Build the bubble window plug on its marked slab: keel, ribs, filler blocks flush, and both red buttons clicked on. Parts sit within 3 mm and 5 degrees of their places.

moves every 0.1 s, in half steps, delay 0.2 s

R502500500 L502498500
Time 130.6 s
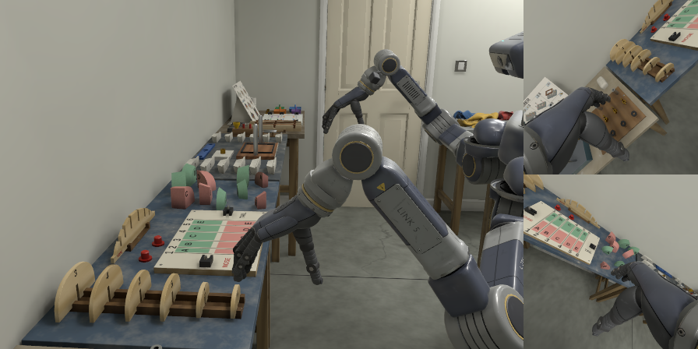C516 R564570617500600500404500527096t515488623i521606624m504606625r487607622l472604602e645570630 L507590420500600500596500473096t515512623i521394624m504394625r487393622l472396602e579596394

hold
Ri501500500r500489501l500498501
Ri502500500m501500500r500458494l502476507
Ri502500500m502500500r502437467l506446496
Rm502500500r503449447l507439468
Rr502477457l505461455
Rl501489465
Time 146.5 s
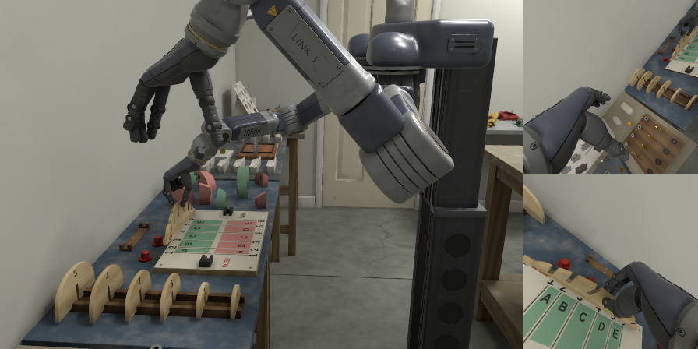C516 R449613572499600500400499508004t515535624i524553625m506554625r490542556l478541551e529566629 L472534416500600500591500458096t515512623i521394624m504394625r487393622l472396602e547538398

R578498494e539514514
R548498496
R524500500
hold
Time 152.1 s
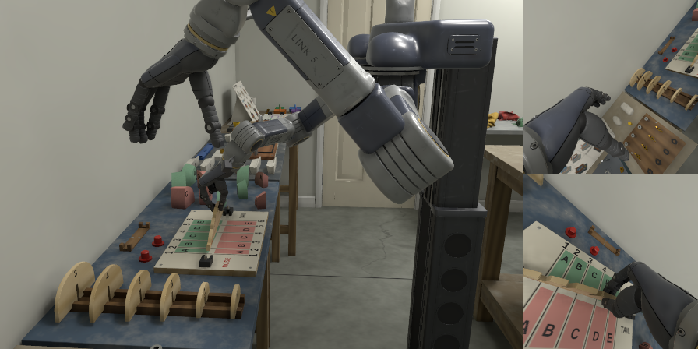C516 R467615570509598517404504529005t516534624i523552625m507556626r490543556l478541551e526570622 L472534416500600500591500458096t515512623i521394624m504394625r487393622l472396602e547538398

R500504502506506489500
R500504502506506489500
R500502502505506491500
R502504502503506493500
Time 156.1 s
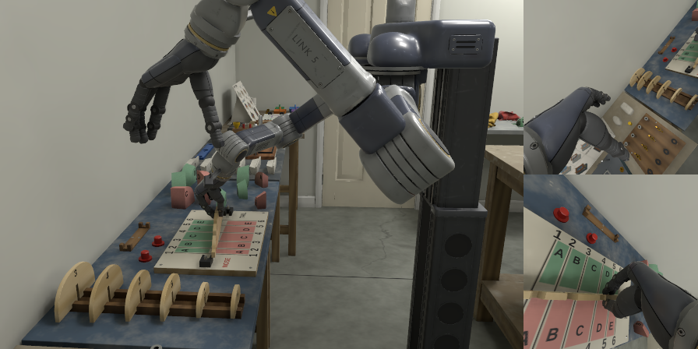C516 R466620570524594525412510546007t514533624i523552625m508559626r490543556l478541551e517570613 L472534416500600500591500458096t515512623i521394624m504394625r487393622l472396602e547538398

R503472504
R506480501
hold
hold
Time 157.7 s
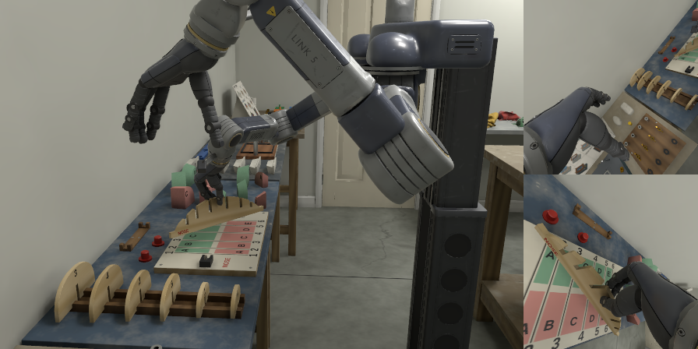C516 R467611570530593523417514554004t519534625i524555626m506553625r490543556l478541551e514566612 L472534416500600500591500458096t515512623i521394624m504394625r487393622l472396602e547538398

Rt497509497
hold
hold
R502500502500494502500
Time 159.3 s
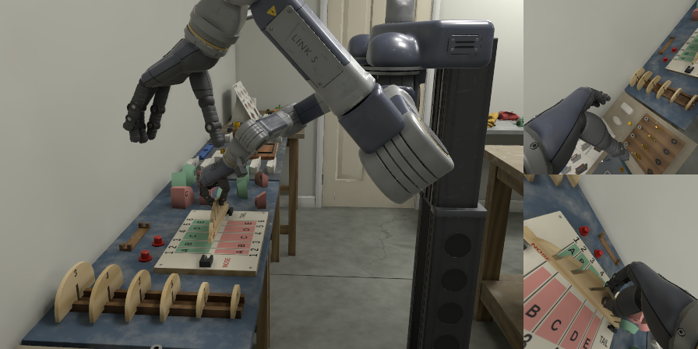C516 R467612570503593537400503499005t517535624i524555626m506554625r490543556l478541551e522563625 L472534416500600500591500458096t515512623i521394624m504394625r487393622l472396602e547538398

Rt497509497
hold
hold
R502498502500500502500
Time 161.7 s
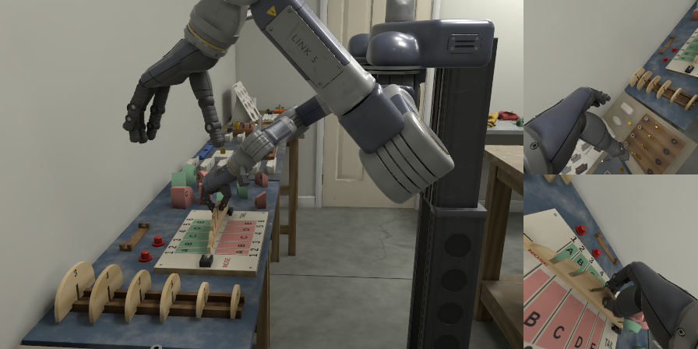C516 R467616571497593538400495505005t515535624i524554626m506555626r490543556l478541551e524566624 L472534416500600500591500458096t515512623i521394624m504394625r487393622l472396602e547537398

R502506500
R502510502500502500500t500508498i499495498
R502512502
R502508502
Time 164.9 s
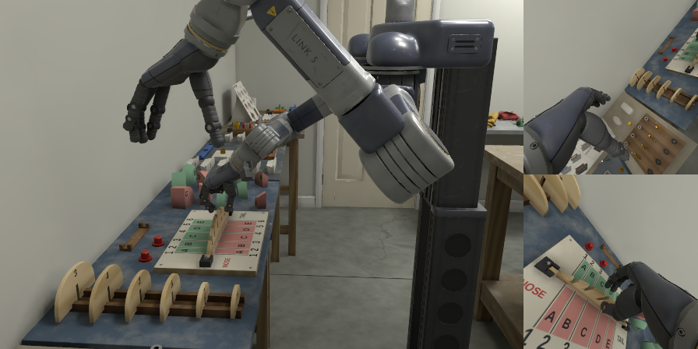C516 R473611544498596527401495509026t515526625i523567626m506568626r490541565l479539558e513570605 L472534416500600500591500458096t515512623i521394624m504394625r487393622l472396602e547537398

R529524386484498499500e486520413
R529526386484498499500e490516412
R529526386484498501500e494510414
R529524386484500499500e500508413
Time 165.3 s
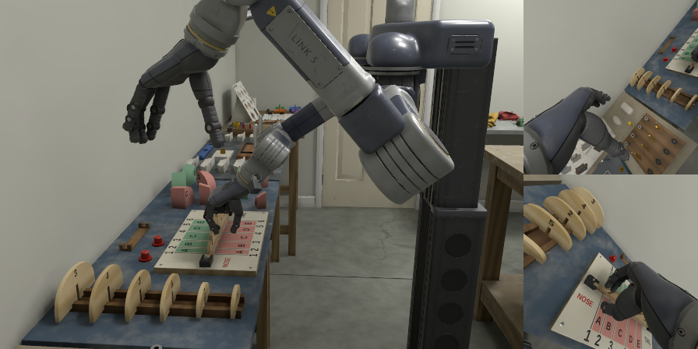C516 R478616521499599517400498509026t515526625i523567626m506568626r490540566l478539559e510575586 L472534416500600500591500458096t515512623i521394624m504394625r487393622l472396602e547538398

R527524390484500499500e505504416
R526522399484498499500e506500424
R519516426488498500500e506498446
R511508456492500501500
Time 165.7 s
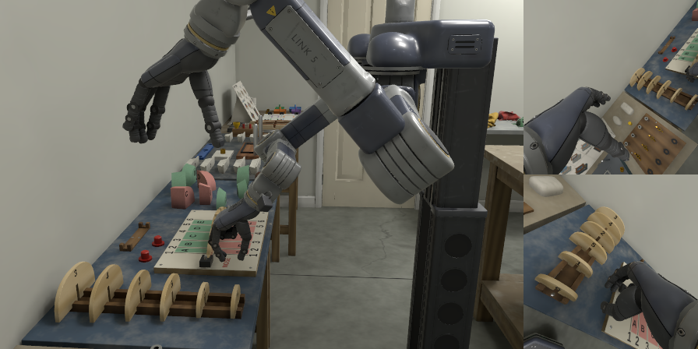C516 R483622496500600505400500509026t515526625i523567626m506568626r490540566l478539559e510576568 L472534416500600500591500458096t515512623i521394624m504394625r487393622l472396602e547537398

R507502481
R503500495
R502498500498498500500
R502498502
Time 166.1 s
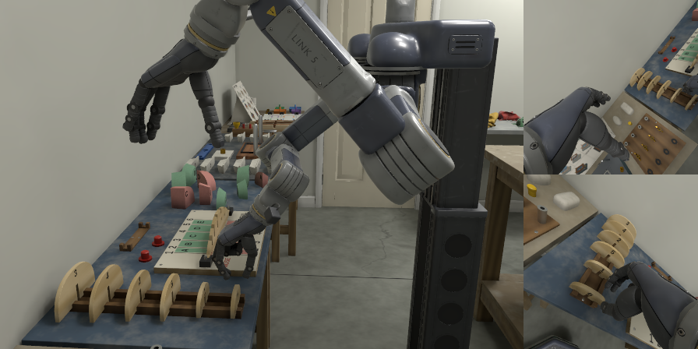C516 R486624486500600501400500509026t515526625i523567626m506568626r490540566l478539559e511575563 L472534416500600500591500458096t515512623i521394624m504394625r487393622l472396602e547537398

hold
hold
R500510502
R500522502
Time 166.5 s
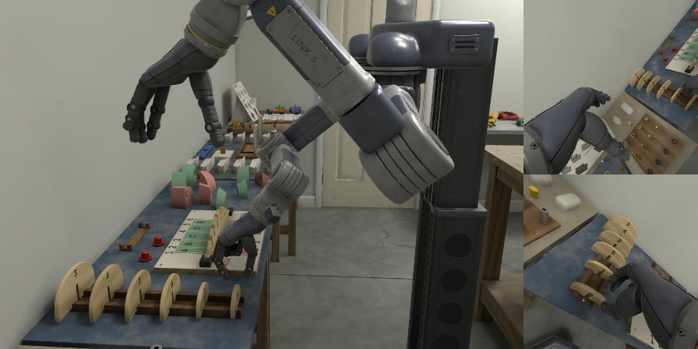C516 R486624486500600500400500508026t515526625i523567626m506568626r490540566l478539559e511575563 L472534416500600500591500458096t515512623i521394624m504394625r487393622l472396602e547537398

R500536502
R500546500
R502540500
R500526502
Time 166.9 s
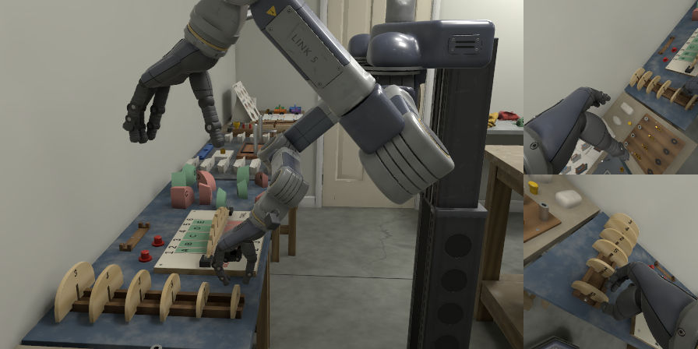C516 R485630486500600500400500508026t515526625i523567626m506568626r490540566l478539559e513578563 L472534416500600500591500458096t515512623i521394624m504394625r487393622l472396602e547537398

R500512502
R502504502
hold
hold
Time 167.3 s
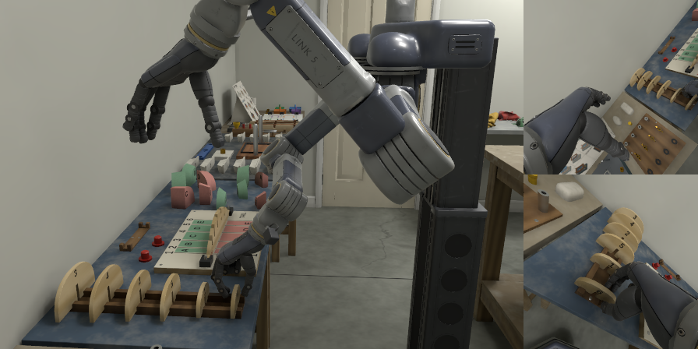C516 R485635486500600500400500508026t515526625i523567626m506567625r490540566l478539559e514579563 L472534416500600500591500458096t515512623i521394624m504394625r487393622l472396602e547537398

Rt500505500i500494500m500497501
Rt500506500m500496501
Rt500506499i500493499m500495500
Rt500501499i500493499m500495500
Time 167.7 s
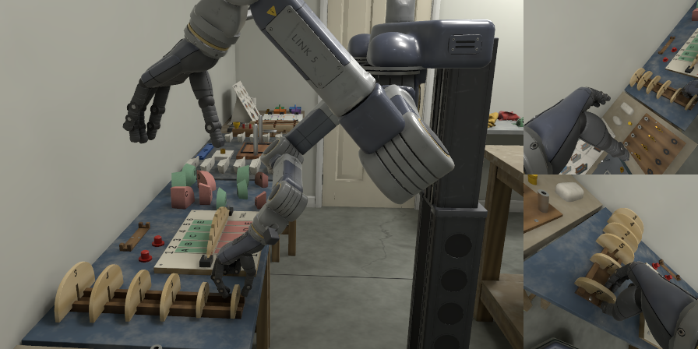C516 R484635486500600500400500508022t515528625i523564626m506566625r490540566l478539559e514579563 L472534416500600500591500458096t515512623i521394624m504394625r487393622l472396602e547537398

Ri500494500m500495500
Rm500495500
Ri500495500m500496500
Ri500494500m500496500
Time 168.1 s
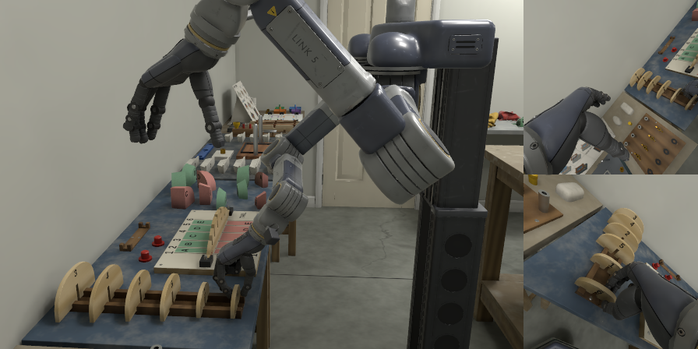C516 R485635486500600500400500508015t515528624i524557626m506560625r490540566l478539559e514579563 L472534416500600500591500458096t515512623i521394624m504394625r487393622l472396602e547537398

Rm500496501
Rm500496500
Rm500496500
Rt500504500i500497499m500500499
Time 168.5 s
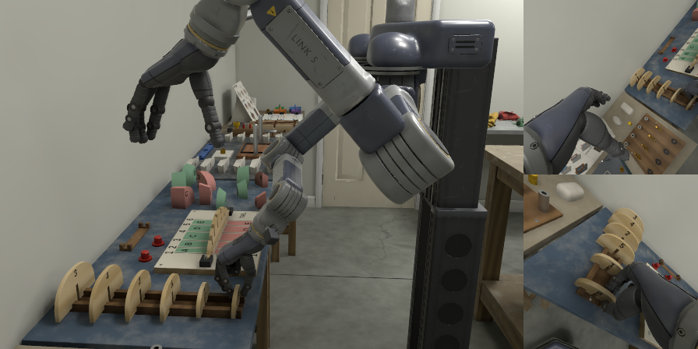C516 R485635486500600500400500508010t515528624i524552626m506555625r490540566l478539559e514579563 L472534416500600500591500458096t515512623i521394624m504394625r487393622l472396602e547537398

Rt501508498i499495498m500499499r500500499l501500499
Rt501512497i498493497m500498498r500500497l501500497
Ri498493497
R503492504t501512497i498492497m500497499r500500497e494492499
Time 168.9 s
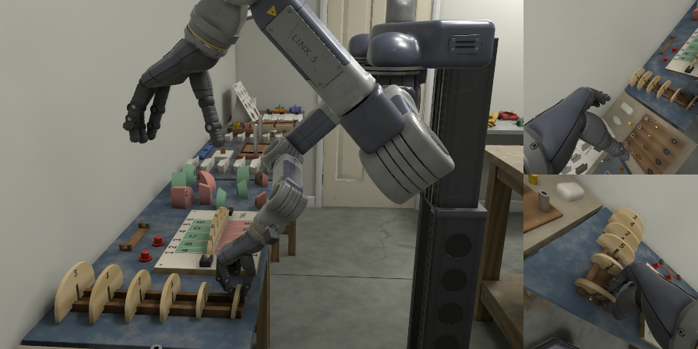C516 R485635486500600500400500508007t515530624i524551626m506552624r490540565l479539559e514579563 L472534416500600500591500458096t515512623i521394624m504394625r487393622l472396602e547537398

R503482504r500500497l501500498
R503462504500498500500i497491497l501500498
R502444510500496500500r500500497l500500498
R495432535500486500500r500500497l500500498
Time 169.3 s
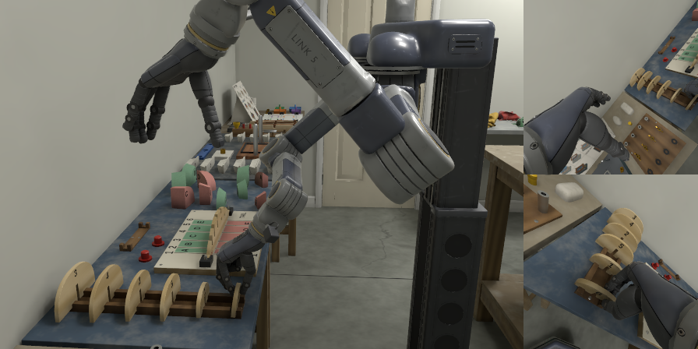C516 R485632486500600500400500508005t515531624i525551626m506552624r490540562l479540556e513577563 L472534416500600500591500458096t515512623i521394624m504394625r487393622l472396602e547537398

R490430564500476500500e479488582
R484438594500466500500t503510498i498494498m499496498r500501498l500501498e486488618
R481452612500458500500e504490643
R482468618500454500500e526488654
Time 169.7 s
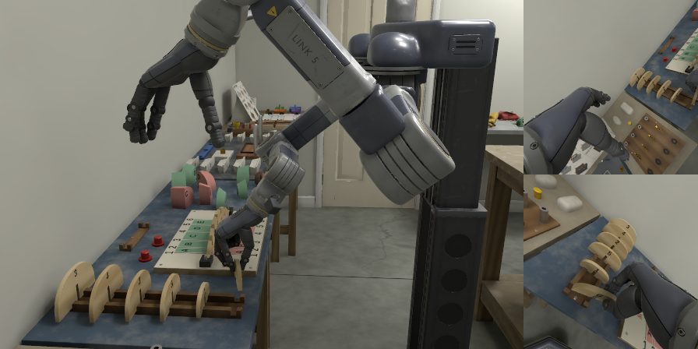C516 R482617499500600500400500490005t513531624i524549625m506552624r490540558l479540553e509575580 L472534416500600500591500458096t515512623i521394624m504394625r487393622l472396602e547537398

R481482621500454500500t504511497r500501499l500501499e544480651
R481488621500454500500e557470645
R481490621500454500500e564456634
R479488621500454500500r499501499l500501499
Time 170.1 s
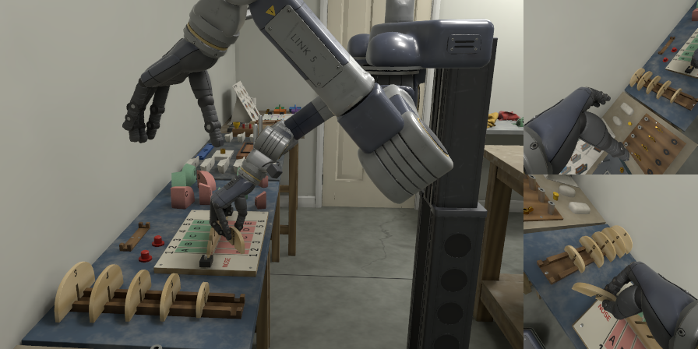C516 R479612521500600500408500461005t514531624i524549625m506552624r490541557l478541552e518571613 L472534416500600500591500458096t515512623i521394624m504394625r487393622l472396602e547538398

R479488623500454500500
R479490621502454498500
R480490617502456498500
R482490614500456500500
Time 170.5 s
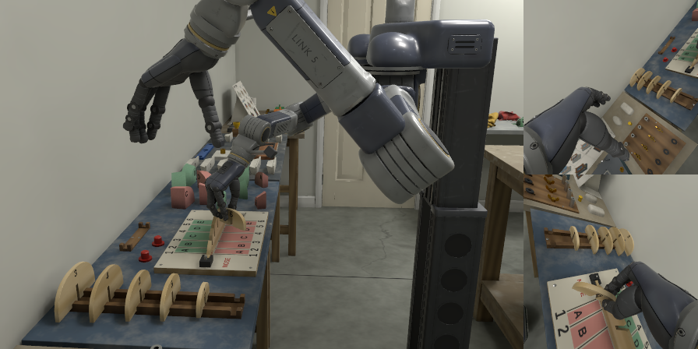C516 R474610547500600500427500431005t514531624i524550626m506552624r490542556l478542551e532557636 L472534416500600500591500458096t515512623i521394624m504394625r487393622l472396602e547538398

R482490614498456500500
R482492614498454500500
R482498614500452500500
R481516612500452500500e491506493
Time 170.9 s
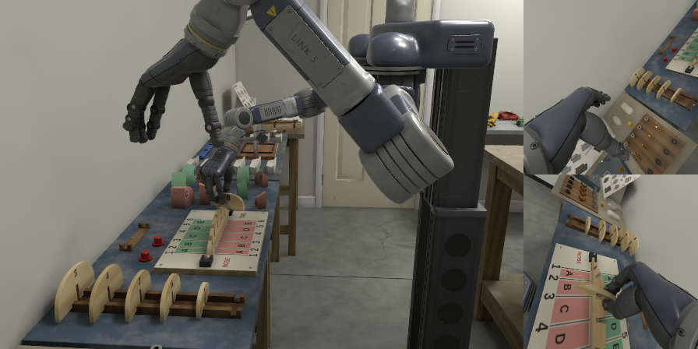C516 R469608573500600500453501412005t514531624i524550626m506552624r490542556l478542551e542552643 L472534416500600500591500458096t515512623i521394624m504394625r487393622l472396602e547538398

R483532608500454500500m500495497r500501499e476504488
R487542585500464500500e471508484
R493548558500476500500e475512484
R496540529502488502500
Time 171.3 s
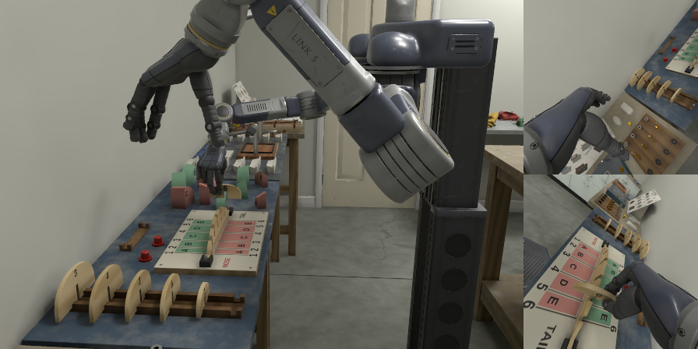C516 R465613597500600500485500401004t514531624i524550626m506552624r490542556l478542551e539554641 L472534416500600500591500458096t515512623i521394624m504394625r487393622l472396602e547538398

R500526510
R502512502
hold
hold
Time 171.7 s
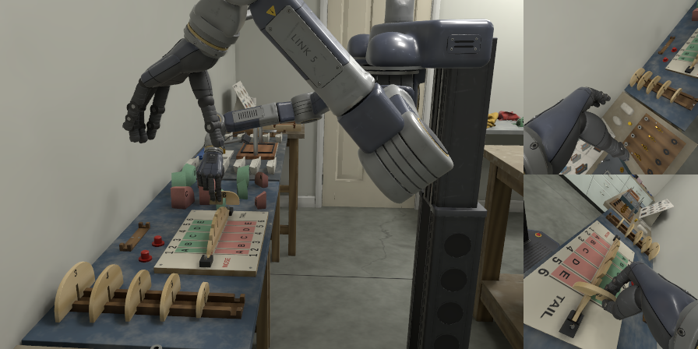C516 R464620602500600500492500400004t514531624i524550626m506552624r490543556l478542551e537556639 L472534416500600500591500458096t515512623i521394624m504394625r487393622l472396602e547538398

hold
R502500500502504498500
R502502498502508498500
R501504496503512495500
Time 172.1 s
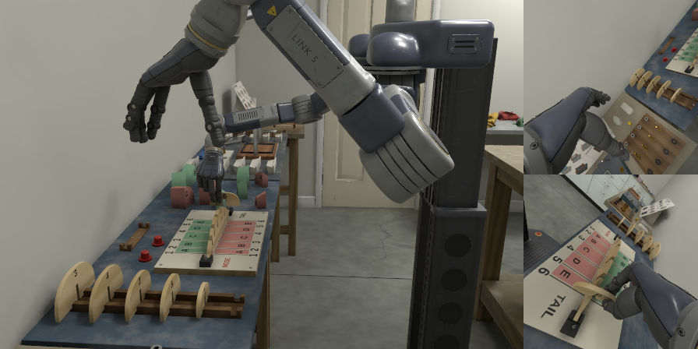C516 R464621602500600501491501400004t514531624i524550626m506552624r490543556l478542551e537556639 L472534416500600500591500458096t515512623i521394624m504394625r487393622l472396602e547538398

R501506494505514495500
R501508496503512495500
R502510498502508498500
R502518500
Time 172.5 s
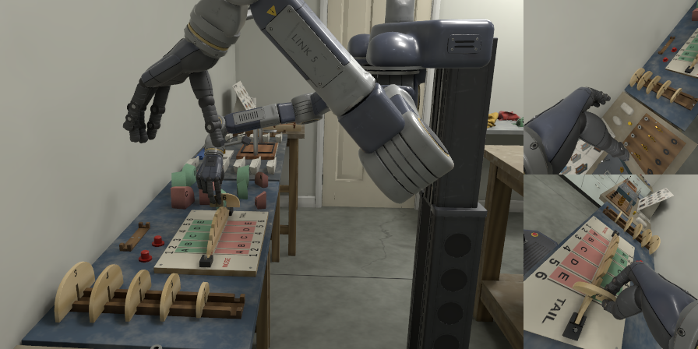C516 R464622601504600503483504401004t514531624i524550626m506552624r490543556l478542551e537556639 L472534416500600500591500458096t515512623i521394624m504394625r487393622l472396602e547538398

R502526500
R502530502
R502530500e493508493
R502526500
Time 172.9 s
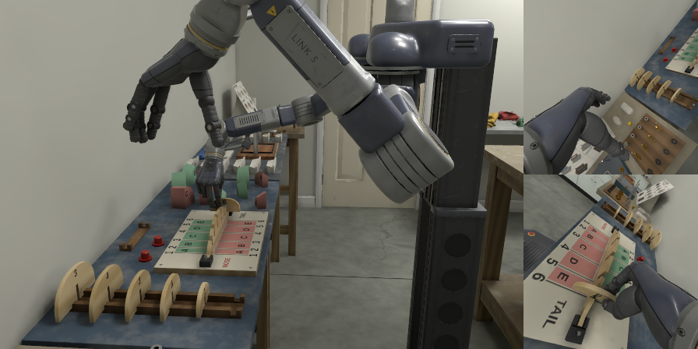C516 R464627601504600504481504402004t514531624i524550626m506552624r490543556l478542551e537559638 L472534416500600500591500458096t515512623i521394624m504394625r487393622l472396602e547538398

R502520500
R502512502
R502506502
hold
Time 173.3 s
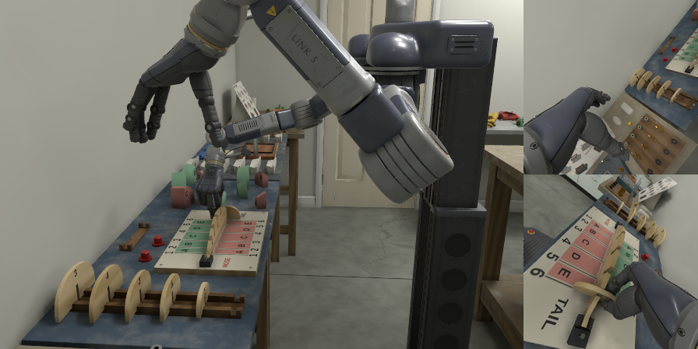C516 R464632601504600504481504402005t514531624i524550626m506552624r490543555l478542551e536561637 L472534416500600500591500458096t515512623i521394624m504394625r487393622l472396602e547538398

hold
hold
Rt502506499i499497499m500498499
R502498500t499500500i500501500m500499500
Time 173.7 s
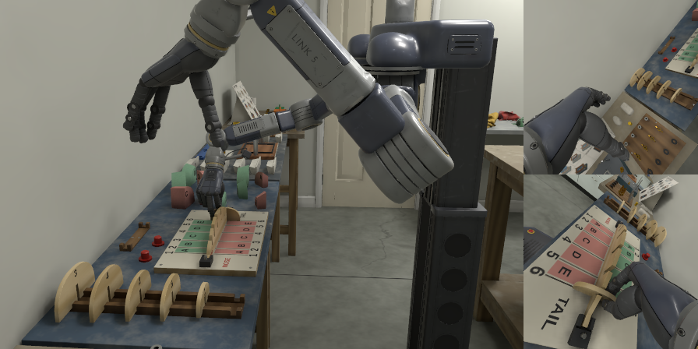C516 R464633601504600504481504402004t514531624i524550626m506552624r490543555l478542551e536561636 L472534416500600500591500458096t515512623i521394624m504394625r487393622l472396602e547538398

Rt500498500i500501500m500502500
Rt500497500i500503501m500503500
R502498502t501497500i501507502m500504500
Rt501494500i501513500m500510501r500499502l500499501
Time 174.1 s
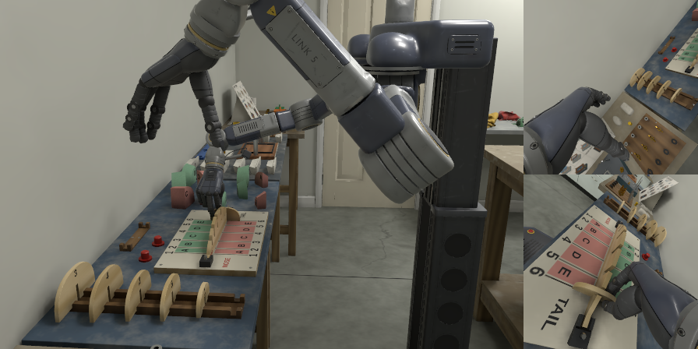C516 R464632601504600504481504402007t514528625i523549625m506553624r490543556l478542551e536561636 L472534416500600500591500458096t515512623i521394624m504394625r487393622l472396602e547538398

R502492502i500517500m500511501r500498506l501497503
R502482500t500499500i500515500m500509501r500499504l501498506
R502464500t500503500i500507500m500505501r500498504l500499504
R502446498500502500500i500501499r500499505l500500502
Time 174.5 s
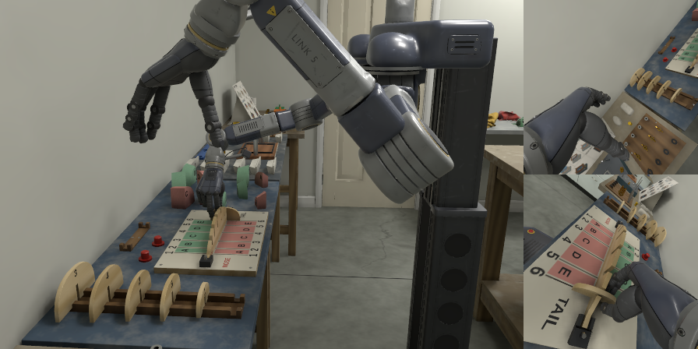C516 R464631601504600504481504402026t514523625i524564626m506564625r490541559l478540553e537560637 L472534416500600500591500458096t515512623i521394624m504394625r487393622l472396602e547538398

R502434486500506500500l500500502e502468516
R499434466500514500500m500501500r500501503
R494448434500526500500r500500502
R489466405498536500500l501500502e490488500
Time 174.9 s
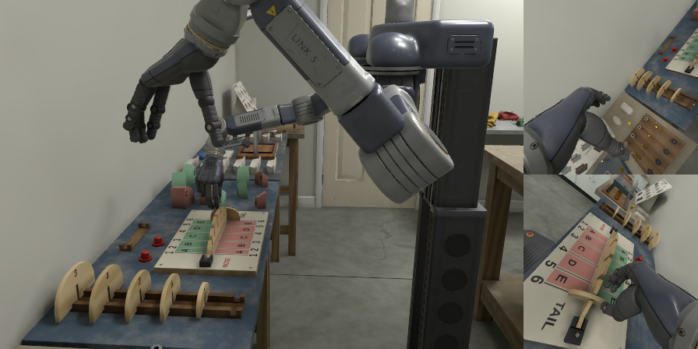C516 R464619599504600504477505403026t515526625i524567625m506567625r490540564l478540557e538554640 L472534416500600500591500458096t515512623i521394624m504394625r487393622l472396602e547538398

R488486386498542502500r500500501e479490493
R487500381500544502500e465492485
R487506381498546502500l500499501e452492475
R487508381498546502500e440490465 L502498502
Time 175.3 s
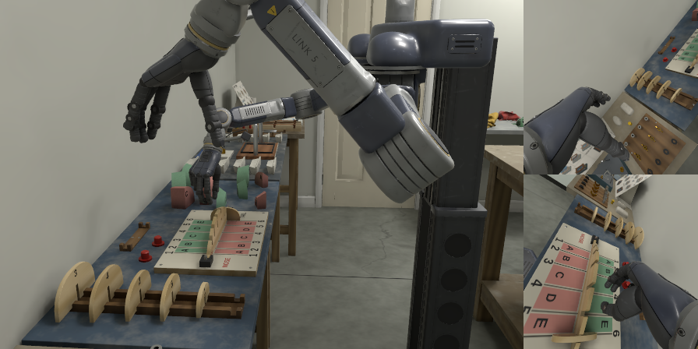C516 R461614578504600503452504413026t515526625i524568625m506567625r490540566l479540559e534552639 L472534416500600500591500458096t515512623i521394624m504394625r487393622l472396602e547538398

R487508381498546502500
R487508381498546502500
R487506379498546502500
R487506379500548502500
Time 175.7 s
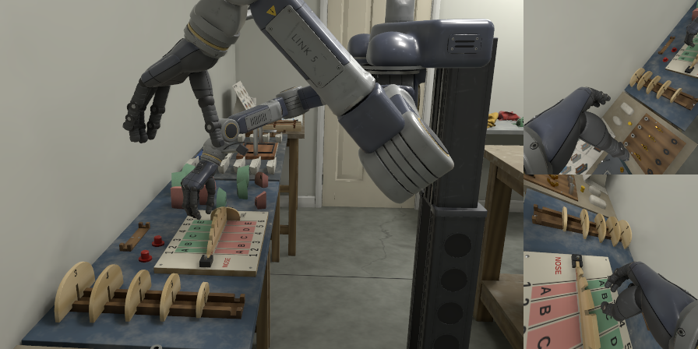C516 R458615551504600501425503433026t515526625i524568625m506567625r490540566l478539560e519552629 L472534416500600500591500458096t515512623i521394624m504394625r487393622l472396602e547538398

R487508381500548502500e436534387
R487508383501548504500e440522374
R486506383501548504500e450516362
R486506383500548502500e462508352
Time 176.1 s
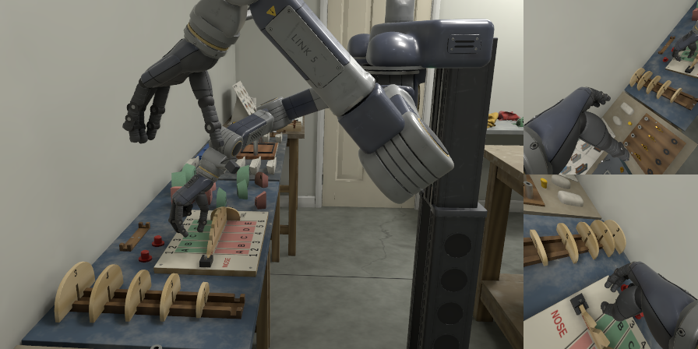C516 R454617524503600500407502463026t515526625i524568625m506567625r490540566l478539560e505558604 L472534416500600500591500458096t515512623i521394624m504394625r487393622l472396602e547538398

R488508388500544502500e474496348
R490506398501540504500
R494502426500530502500
R499502456500518502500
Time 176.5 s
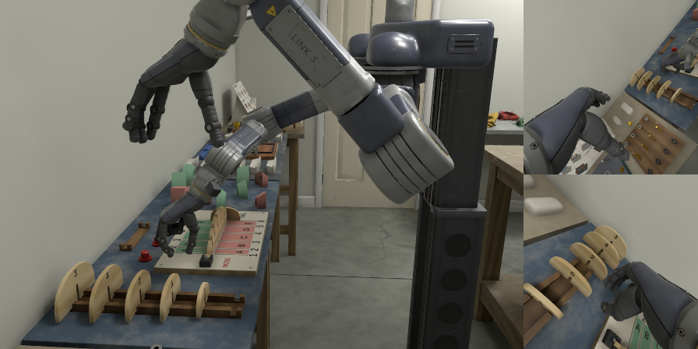C516 R451619499501600500400501496026t515526625i524568625m506567625r490540566l478539560e499559572 L472534416500600500591500458096t515512623i521394624m504394625r487393622l472396602e547537398

R499500482500510502500
R499498496
hold
hold
